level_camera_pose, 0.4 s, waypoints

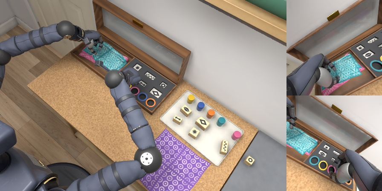R -55 966 632, -10 99 10, 64 -1 77, 9, tips 15 30 125, 15 64 125, 6 44 74, -10 41 66, -22 39 60. L -205 961 818, 11 99 -8, -64 1 -77, 8, tips 15 -31 124, 16 -63 125, 6 -44 74, -10 -40 66, -21 -39 60. Base. Camera 1081, 2 86 51, 100 -2 0
R486742408490599510564499577009t500500500i500500500m500500500r500500500l500500500 L449740455511599492436501423008t500500500i500500500m500500500r500500500l500500500 B500500500

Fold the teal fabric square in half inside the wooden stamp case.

R482743424492599512565496576001t500502500i500498500r500499500l501501500 L445742466510599492436501423004t499500500i500499500l501499500
